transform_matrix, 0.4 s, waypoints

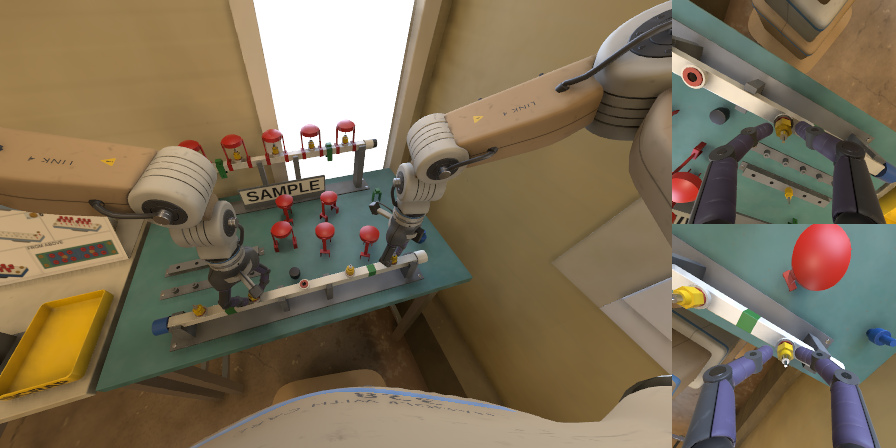R 379 -200 108, 0 -1 -100, 62 -79 0, 25, tips 0 -21 146, 0 21 146. L 333 141 108, 0 0 -100, -65 76 0, 25, tips 0 21 146, 0 -21 147. Base. Camera 97 -12 585, 65 -10 -75, -15 -99 0
right matrix: 0.788 0.616 0.000 0.379 0.616 -0.788 -0.005 -0.200 -0.003 0.004 -1.000 0.108; gripper: 0.025; thumb: 0.000 -0.021 0.146; index: 0.000 0.021 0.146
left matrix: -0.764 -0.645 -0.003 0.333 -0.645 0.764 -0.001 0.141 0.003 0.001 -1.000 0.108; gripper: 0.025; thumb: 0.000 0.021 0.146; index: 0.000 -0.021 0.147
base: 0.000 0.000 0.000

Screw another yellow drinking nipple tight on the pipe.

right matrix: 0.780 0.626 -0.001 0.379 0.626 -0.780 -0.004 -0.201 -0.003 0.002 -1.000 0.108; gripper: 0.018; thumb: 0.000 -0.017 0.146; index: 0.000 0.017 0.146
left matrix: -0.755 -0.656 -0.003 0.334 -0.656 0.755 -0.001 0.141 0.004 0.001 -1.000 0.108; gripper: 0.017; thumb: 0.000 0.017 0.147; index: 0.000 -0.016 0.147
